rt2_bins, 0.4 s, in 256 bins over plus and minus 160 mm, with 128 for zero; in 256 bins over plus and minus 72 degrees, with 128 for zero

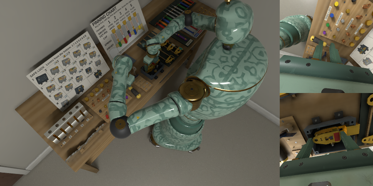R 400 17 917, 0 -1 -100, -1 -100 1, 79. L 380 304 1048, 0 0 -100, 99 16 0, 20. Base. Camera 28 653 1950, 25 -37 -89, -78 -63 4

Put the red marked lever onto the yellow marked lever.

0 129 128 118 128 128 128 93 128 128 128 128 128 128 209 128 128 128
